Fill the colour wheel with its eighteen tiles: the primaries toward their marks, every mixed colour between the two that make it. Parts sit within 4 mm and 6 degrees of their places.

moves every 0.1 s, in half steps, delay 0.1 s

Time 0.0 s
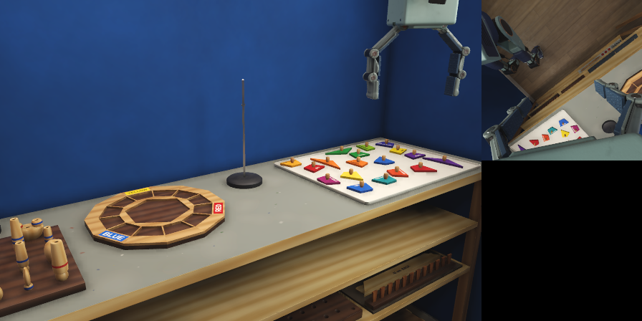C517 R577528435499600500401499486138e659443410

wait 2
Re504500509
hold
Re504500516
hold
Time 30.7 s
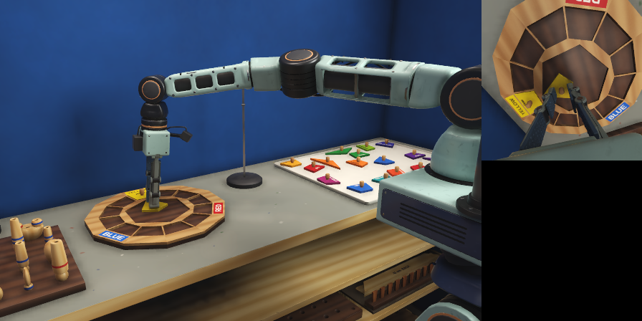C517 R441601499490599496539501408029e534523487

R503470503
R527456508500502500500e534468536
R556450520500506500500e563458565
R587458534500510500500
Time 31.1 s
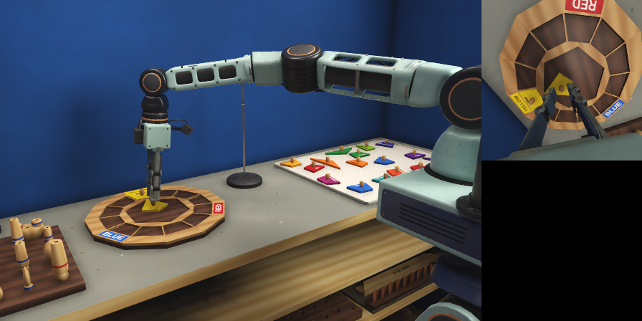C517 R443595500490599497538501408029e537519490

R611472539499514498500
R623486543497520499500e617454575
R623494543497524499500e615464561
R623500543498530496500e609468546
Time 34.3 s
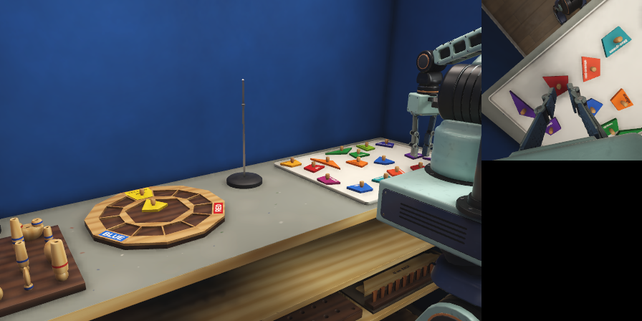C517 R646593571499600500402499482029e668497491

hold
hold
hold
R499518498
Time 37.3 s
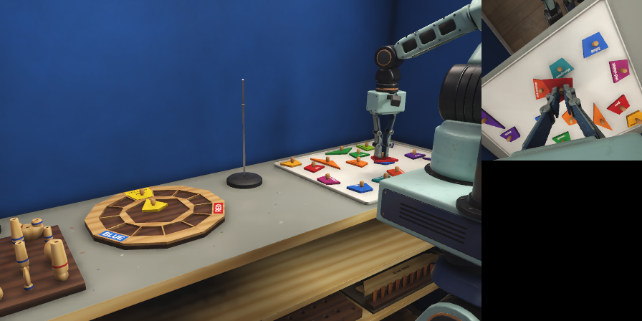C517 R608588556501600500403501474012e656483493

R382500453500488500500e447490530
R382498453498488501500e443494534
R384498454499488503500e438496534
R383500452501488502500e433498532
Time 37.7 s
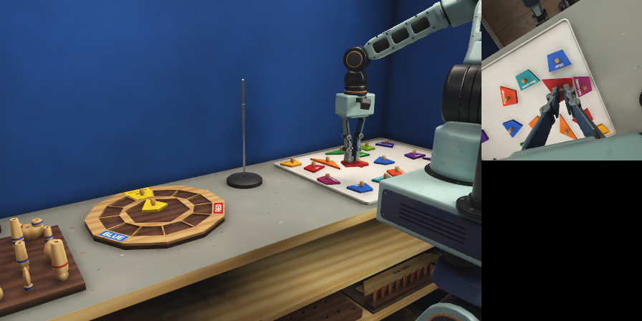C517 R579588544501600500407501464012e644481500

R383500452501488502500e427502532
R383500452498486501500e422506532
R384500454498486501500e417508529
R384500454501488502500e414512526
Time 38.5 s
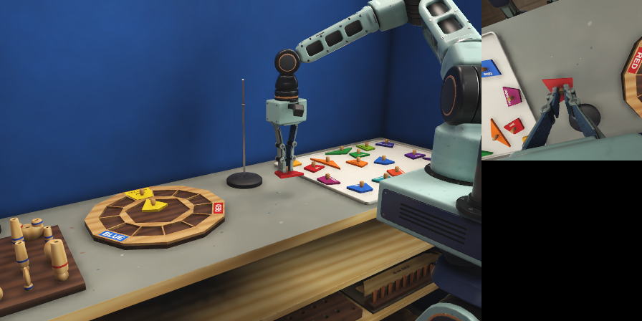C517 R527588523500600500415500447012e607484512

R383500452499488503500e400526499
R384500454501488502500e398528494
R383502452501488502500e397530486
R384502454501488502500e398532479
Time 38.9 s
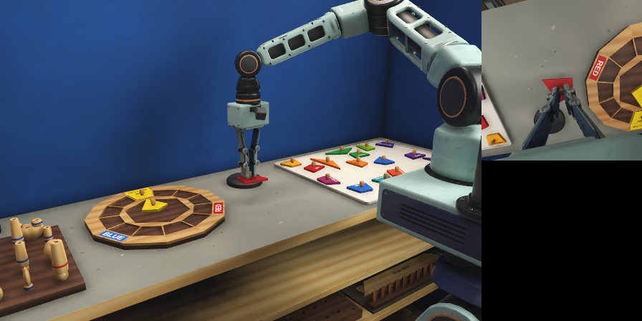C517 R501588513500600500420500440012e584489511

R383500452501488502500e397536470
R384502454501490502500e398538462
R387506455501492502500e399540453
R394512457503494501500e405546448
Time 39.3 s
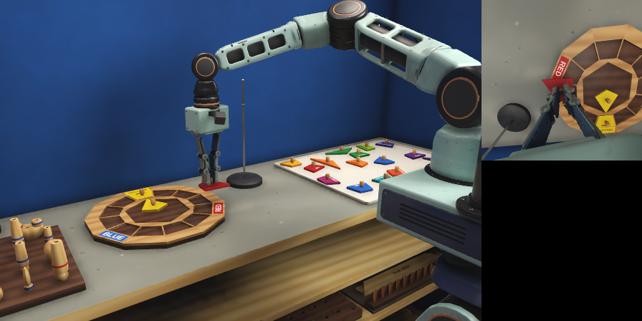C517 R475588502500600499426499433012e560498505

R412522464
R431530474502498504500
R458530487
R479526496501498502500
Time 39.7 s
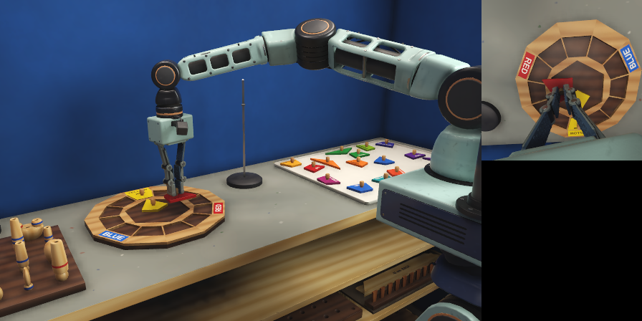C517 R457592494500600500428500431012e542508493

R493520499
R498514501
hold
R500502500
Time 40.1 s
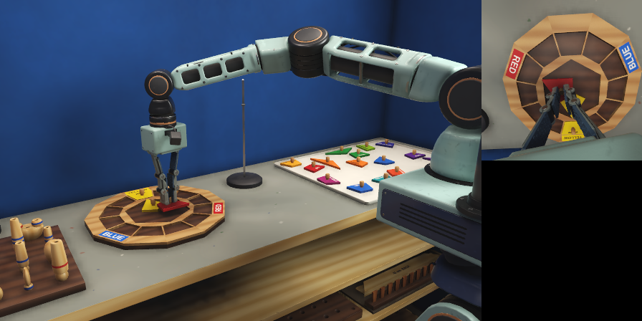C517 R452597493499600500429500430012e539511491

hold
hold
R500504500
R502510499
R502512499
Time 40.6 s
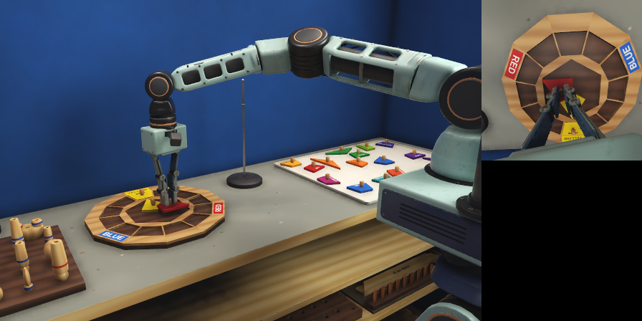C517 R452598493499600500429499430012e539511491

R501512502
R501510502
R500508500
hold
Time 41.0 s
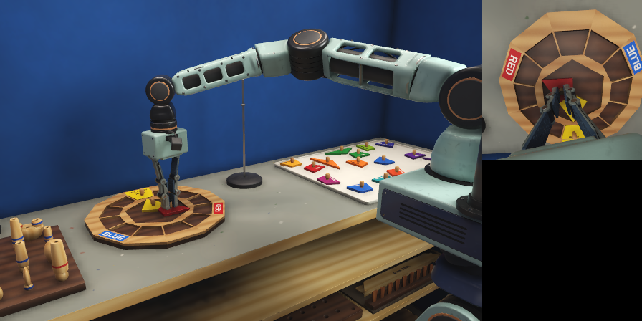C517 R453600493499600500429499430012e539513492

hold
R500502500500500500517
hold
hold
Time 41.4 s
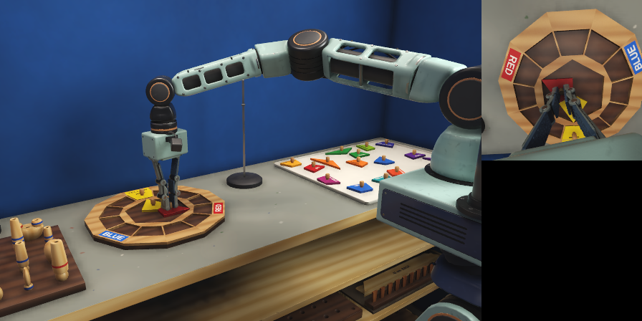C517 R453601493499600500429499430015e539513492

hold
hold
hold
R500486500
R505472502
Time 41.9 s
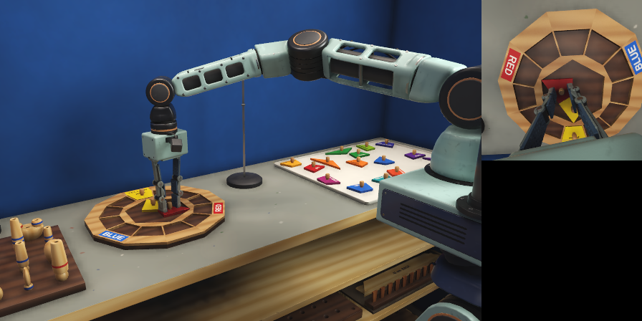C517 R453601493499600500429499430029e539513492

R525454507500502500500
R551448514500506500500e552452537
R583454523500510500500e580444554
R610470531500514500500e599440557
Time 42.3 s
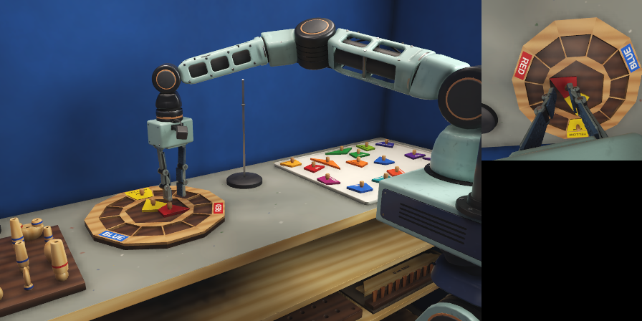C517 R458592494499600501427500432029e545505496

R619484538500520500500e606442550
R621492542497524499500e605452541
R619498544497528499500e603458531
R619500549499530498500e602460521
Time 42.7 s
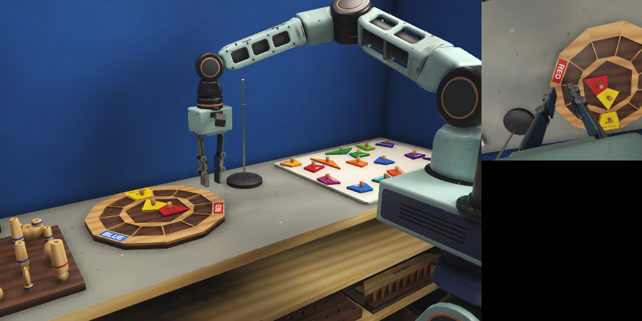C517 R483588502498600501418499443029e568493507

R615500550499532498500e598464514
R614500551499532498500e595466507
R613500555499532498500e593470501
R610500557499532498500e588474494
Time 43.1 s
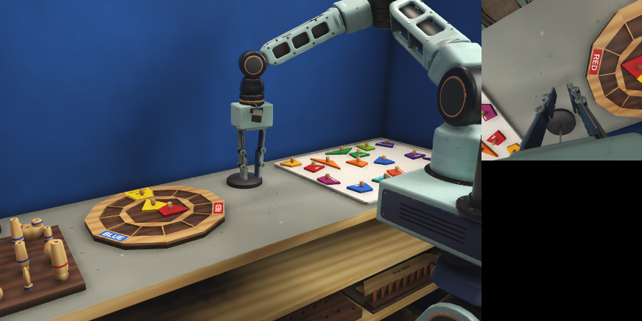C517 R509588514498600502407499464029e591484510

R609500561502532499500e584476490
R610500563502532499500e581480487
R609500566499532498500e578486485
R607500567499532498500e569490485
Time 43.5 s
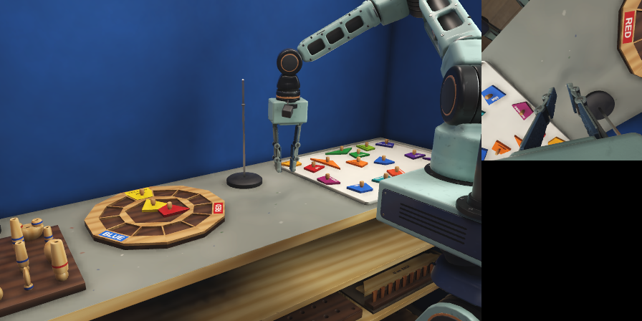C517 R533588527498600503401499488029e611478508

R605500567501532497500e565492484
R604500570502532499500e560498484
R603502573502532499500e554502484
R603502573501532497500e549506487
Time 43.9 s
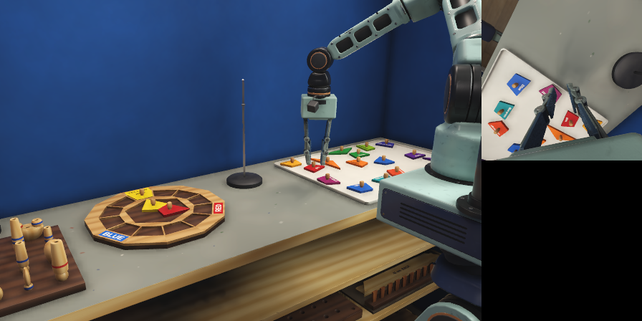C517 R557588542499600503401499512029e626477504

R601500573501532497500e542508492
R602500575502532499500e538512493
R602500575502532499500e535516496
R602500575501532497500e529522501
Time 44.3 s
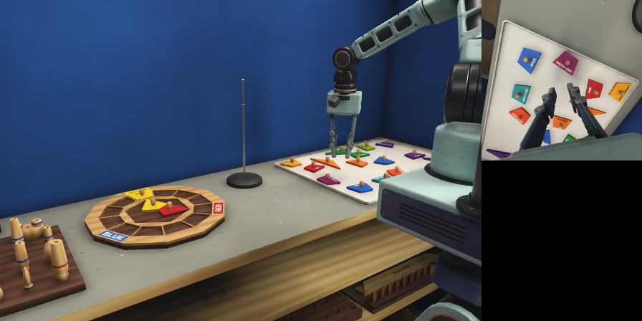C517 R579588558501600503407499536029e636479502

R599502579501532497500e524526505
R599504579501530497500e519532510
R599506579502528499500e517538515
R595510576502526499500e512544519
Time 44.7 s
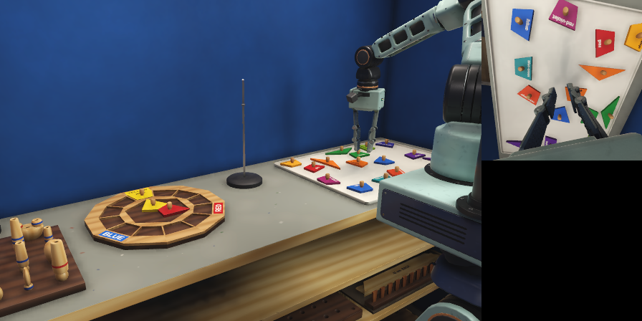C517 R602588575502600503418500558029e642486504

R584518569503522497500e505546522
R568524556503516497500
R540526535502510499500
R519524516502506499500
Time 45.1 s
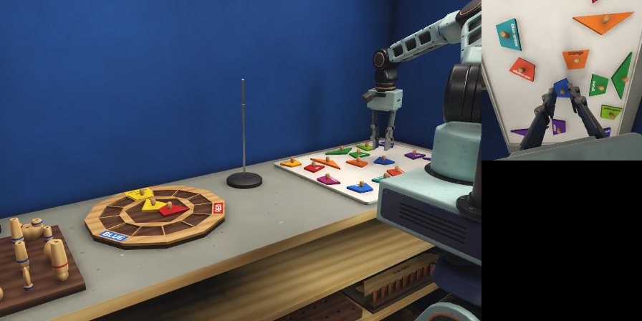C517 R619591589503600503428500570029e644496508

R505514507
R499504503
hold
hold
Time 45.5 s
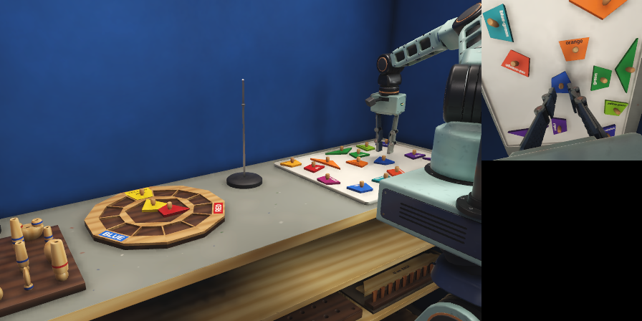C517 R623595593503600503431500572029e644499510

R499516498
R501532497
R500536500
R500526500
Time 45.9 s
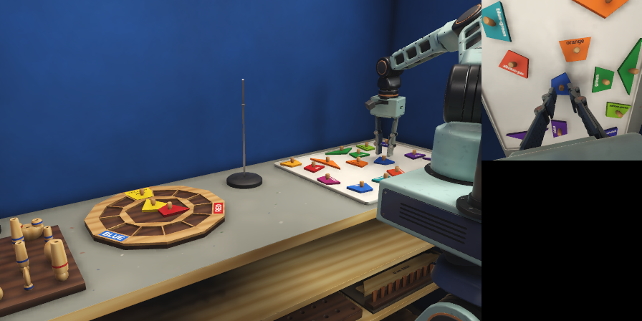C517 R623597592504600504431500572029e644500510

R500514500
hold
hold
R500500500500500500471
hold
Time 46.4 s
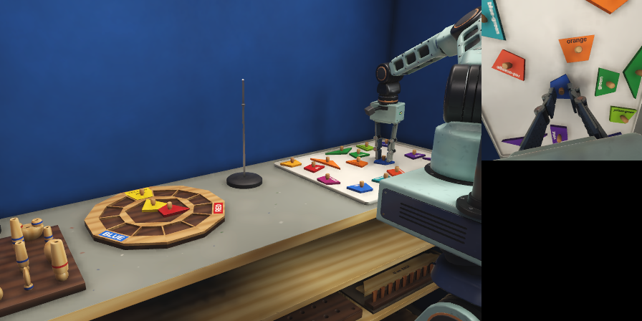C517 R623602592504600504431500572029e643502511

hold
hold
hold
hold
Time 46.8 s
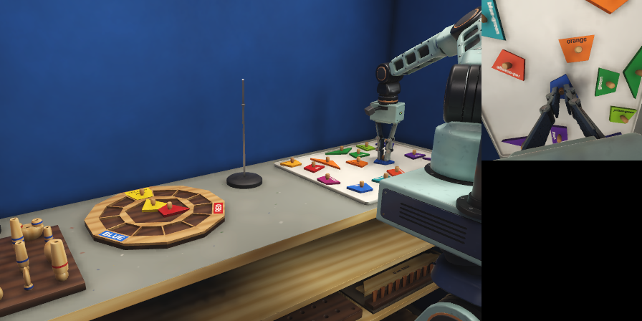C517 R623602592504600504431500572012e643502511

hold
hold
R500486500
R497470497
R482452483500496500500e505468485
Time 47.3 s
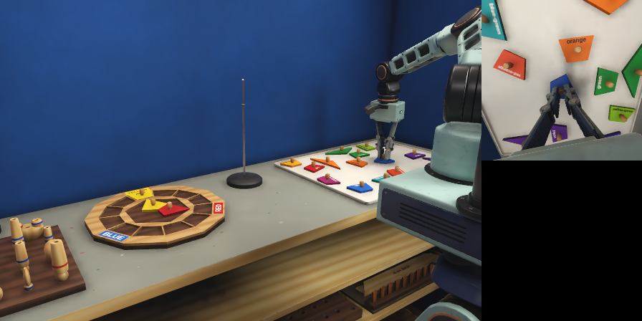C517 R623600592504600504431500572012e643501511

R461442468500492500500e504452477
R435450447500484500500e498442475
R413466430498476501500e494442474
R402482423498468501500e487452479
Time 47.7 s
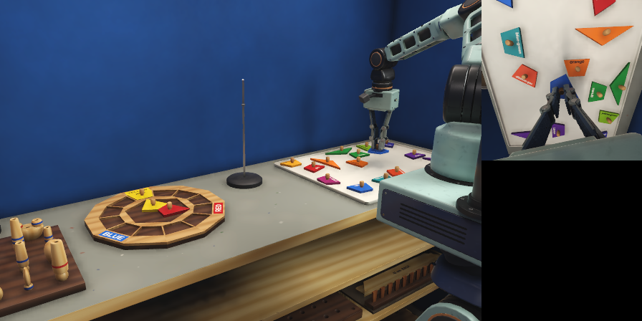C517 R612590583504600505424499566012e644491506

R397492423498460501500e485464484
R397498423498452501500e484474492
R397498423498448501500e481480497
R396500426498446501500e477484501
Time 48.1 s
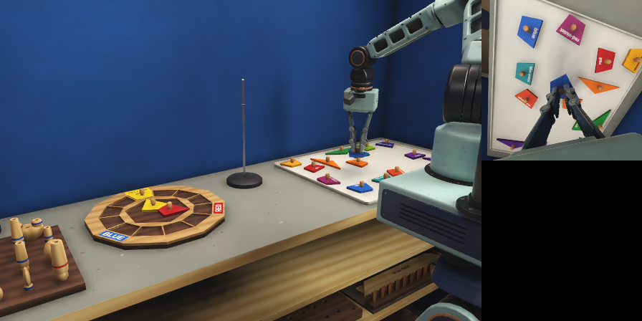C517 R590588566502600505408500538012e641482502

R394500426498444501500e471490508
R394500426498444501500e466496512
R395500428498444501500e460500514
R395500433498446501500e456504518
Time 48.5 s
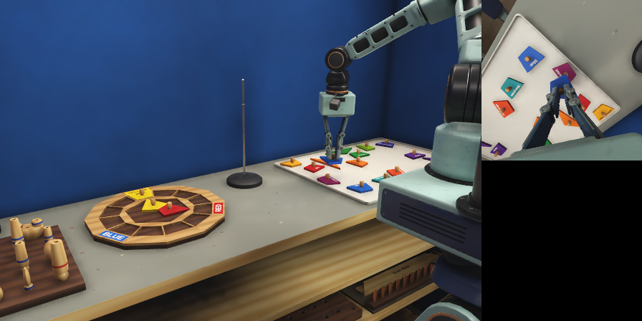C517 R567588550500600505400501496012e634479503

R392500432498446501500e449508523
R392500432498444501500e443512523
R391500434499444503500e438516523
R390500437501446502500e432520523
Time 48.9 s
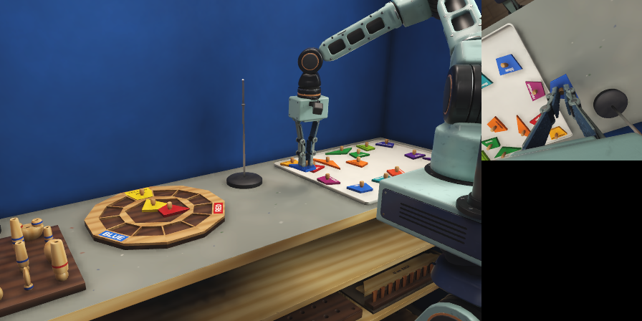C517 R543588534498600504411501455012e622480508

R390500437500446500500e425524522
R389500439498446501500e419526518
R390500441498446501500e415528513
R387500440501444502500e411532508
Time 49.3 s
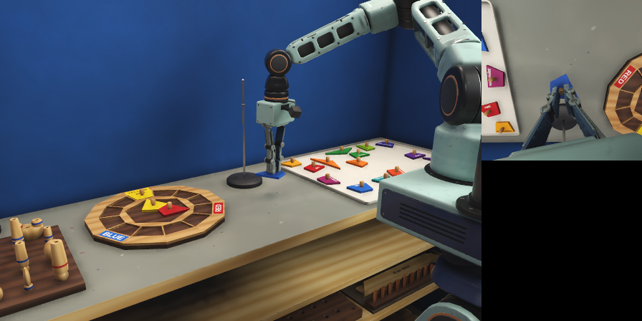C517 R519588521497600503437500422012e605485512

R387500440501444502500e408534503
R386500443501446502500e403536496
R386500447501446502500e400538489
R386500447501446502500e398538479
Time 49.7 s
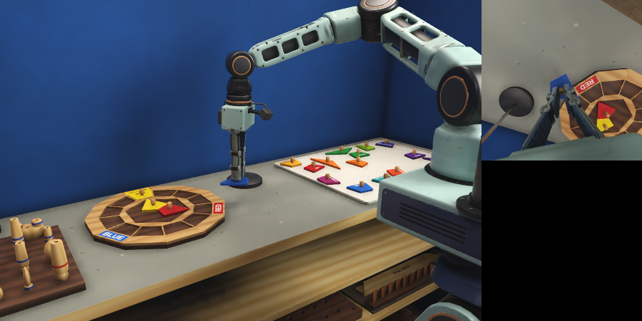C517 R497588509496600502469500405012e583493513

R384500448501446502500e397540469
R385502450501450502500e397544460
R385502450501456502500e395544448
R383506452501464502500e396542434
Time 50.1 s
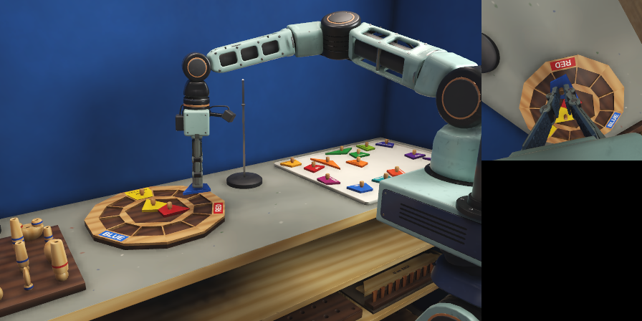C517 R468588496496600499514500401012e560503506

R389512456501472502500e401548426
R408522466502482504500
R429530475502490504500
R456528488
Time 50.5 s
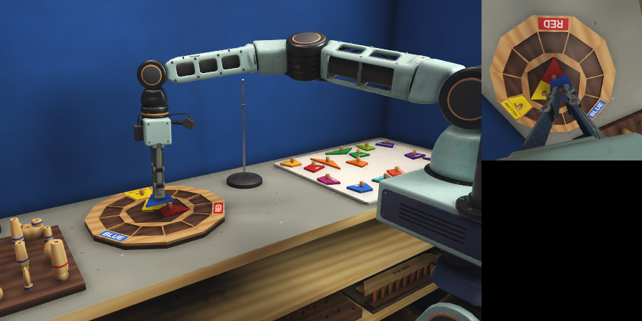C517 R446592487497600498533499405012e537513490

R476526495501498502500
R492520501
R498514501
R501508502
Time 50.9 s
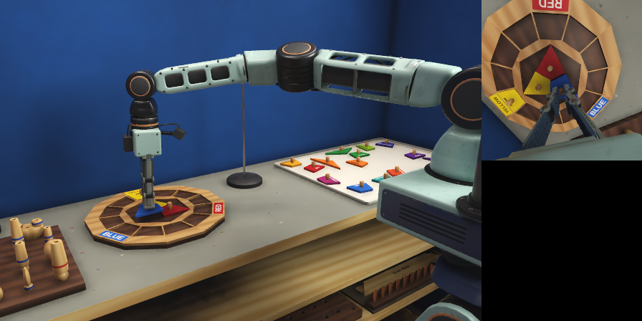C517 R441597485496600498534500406012e531519483

hold
hold
hold
R500504500
R498508501
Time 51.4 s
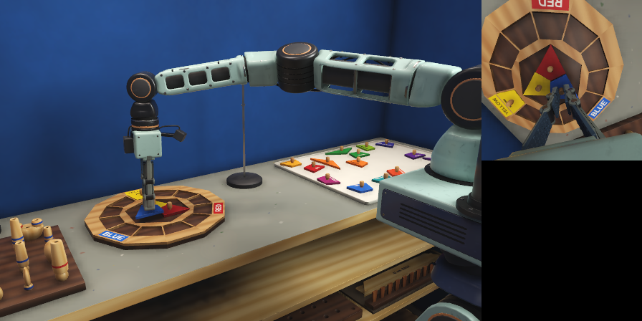C517 R441598486496600498534500406012e532519483

R497512499
R499512498
R500510500
R501508502
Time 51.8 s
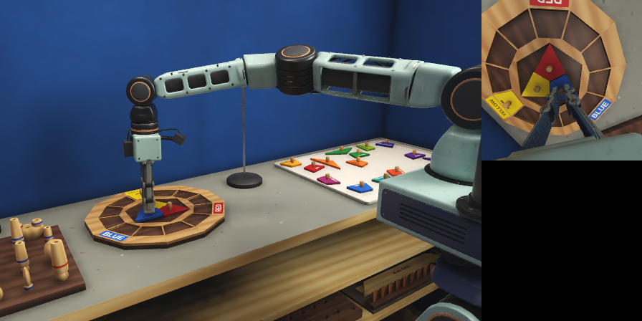C517 R441600485496600498534500406012e531520483

hold
hold
hold
R500502500502500499517
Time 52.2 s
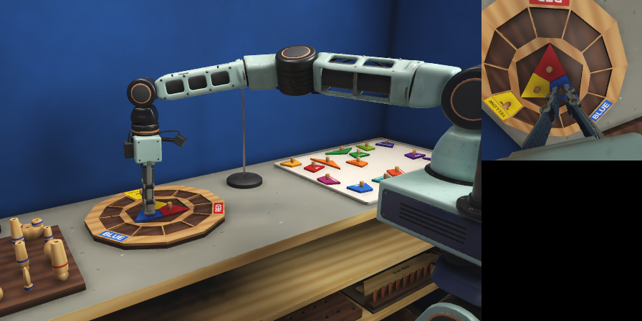C517 R441601486495600498534500406011e531521483

hold
R500502500500500500500
R500500500
hold
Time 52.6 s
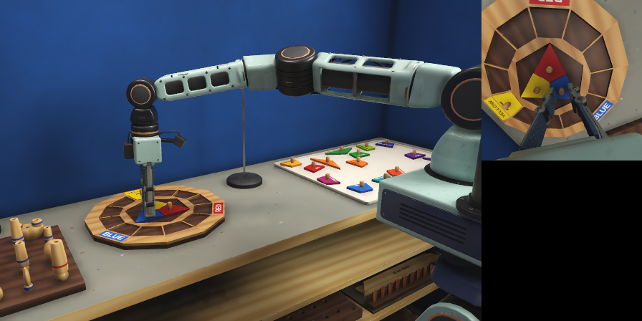C517 R441601486496600499534500406029e531521483

hold
R500486500
R505470502
R526454511500502500500
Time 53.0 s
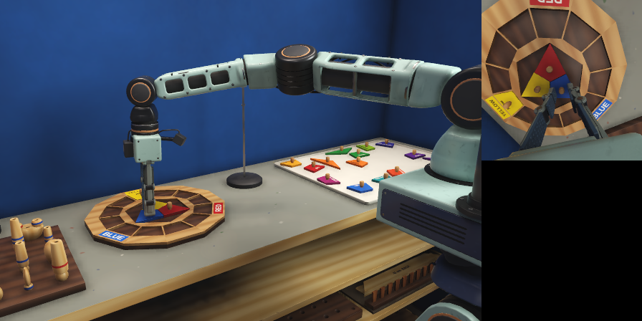C517 R441599486496600499534500406029e531520483

R553448524500504500500e552456559
R584456537500508500500e581454582
R607472545499512498500
R617486549497516499500
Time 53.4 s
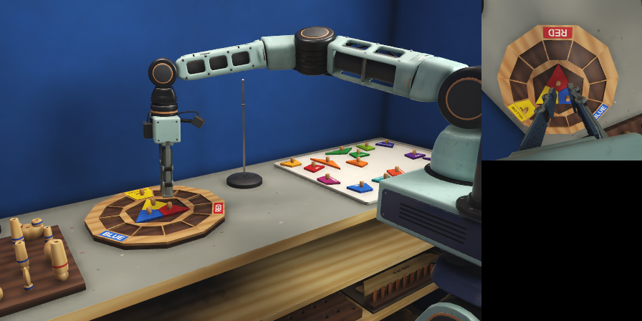C517 R452590490495600500531501405029e543511495

R617494549497520499500e608460564
R618498551498522496500e605468552
R619500553498524496500e605470541
R618500556498524496500e606472532
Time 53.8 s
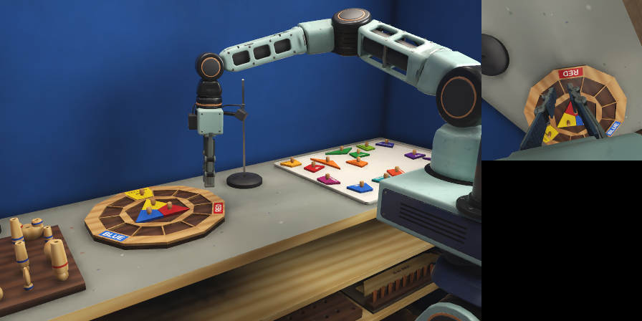C517 R478588502495600500517501401029e567501510

R616500557498524496500e605474524
R612500558498524496500e602478517
R612500563499524498500e601480511
R611500567499522498500e598482503
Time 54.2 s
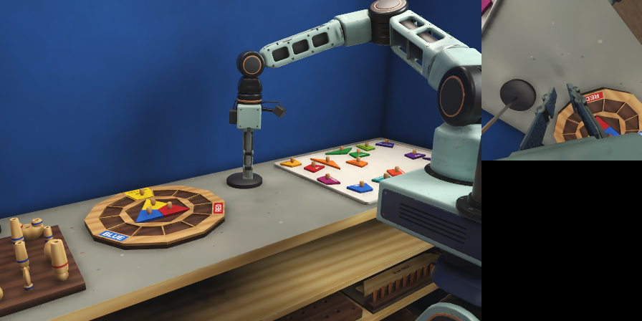C517 R507588516497600501496500400029e590495515

R608500568499522498500e592486497
R603500573498524496500e584492494
R603500577498524496500e577496493
R599500583499524498500e570500491
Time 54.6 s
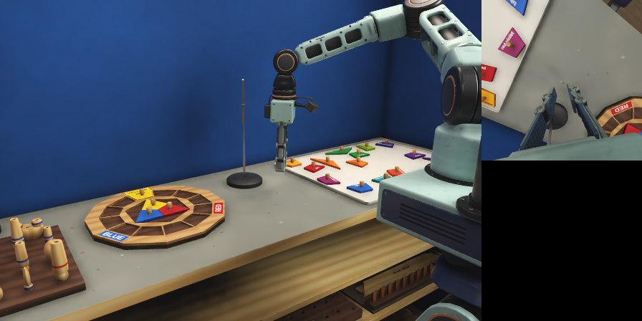C517 R530588532498600500478500402029e612492515

R596500586499524498500e561502490
R588502589501522497500e549508493
R584502595501522497500e538516498
R580500601499524498500e525522503
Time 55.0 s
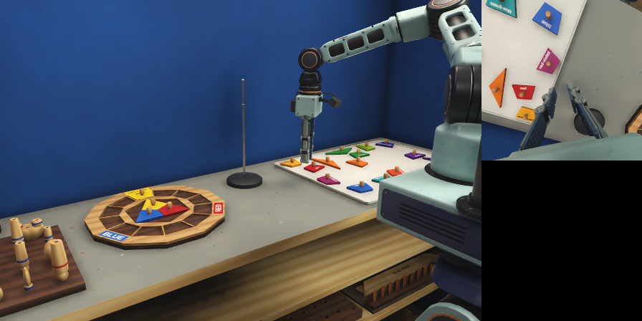C517 R551588551498600500461500408029e626493513

R573502604499524498500e511524506
R565506607501522497500e496530512
R560510610501520497500e485538517
R549518599501516497500e477542518
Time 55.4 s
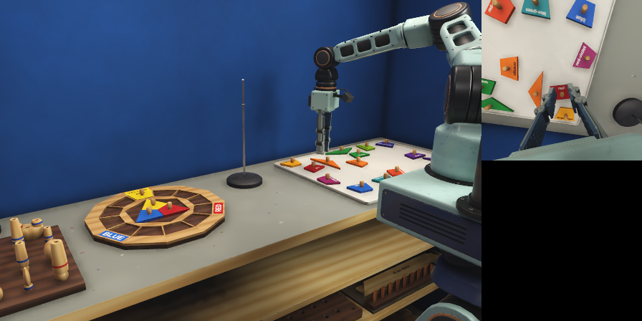C517 R567589574499600499446499416029e630499515

R536526584504514498500e470546523
R520528554504510498500e474534517
R509526527
R499514509502502499500
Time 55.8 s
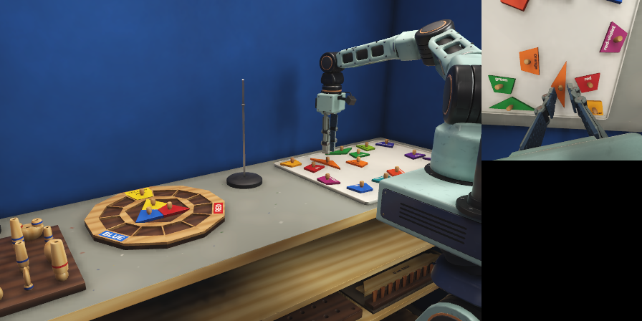C517 R574594590500600499438499421029e624508519

hold
hold
hold
R498516501
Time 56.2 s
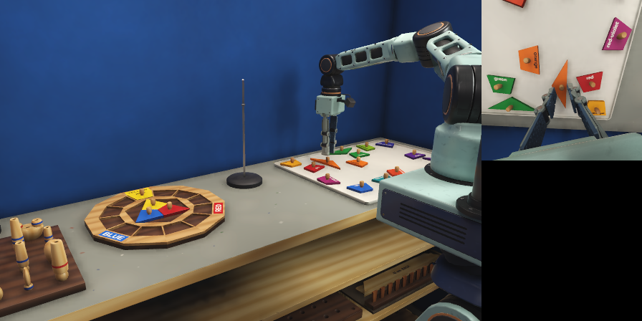C517 R574595590500600500438500422029e623509520

R499532503
R498534501
R498526501
R500514500
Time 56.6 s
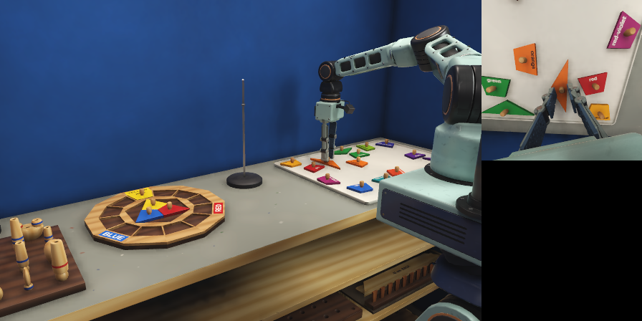C517 R574601591500600500438500422029e622512520

hold
hold
R500500500500500500471
R500500500
hold
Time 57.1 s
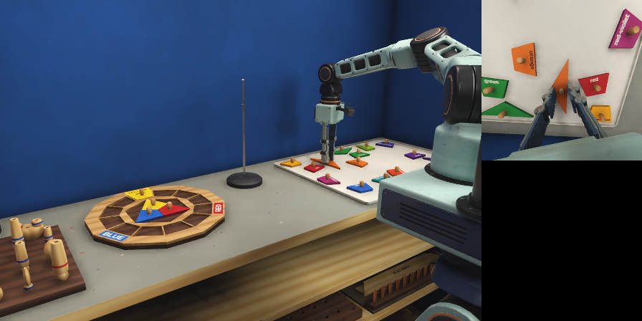C517 R574602591500600500438500422027e622513520

hold
hold
hold
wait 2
R500486500
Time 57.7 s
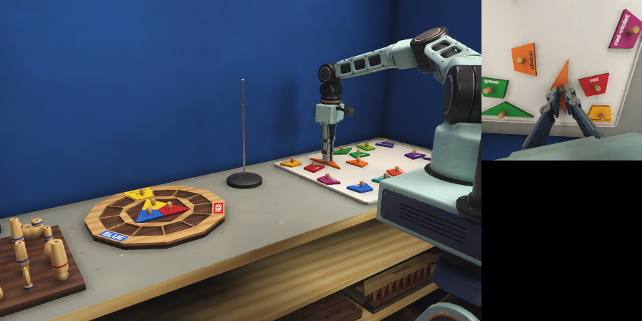C517 R574602591500600500438500422012e622513520

R498470496
R490452476500498500500e517468489
R479442448e527452482
R464448417500496500500e530442477
